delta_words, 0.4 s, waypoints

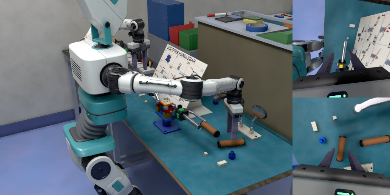R 363 858 1437, -1 100 0, -11 0 99, 55. L -66 684 1900, 1 100 0, 76 0 65, 61. Base. Camera 930, -2 41 91, 100 5 0

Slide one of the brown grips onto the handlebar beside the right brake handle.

R right 2 down 51 away 1 ccw 1 L right 0 B500500500
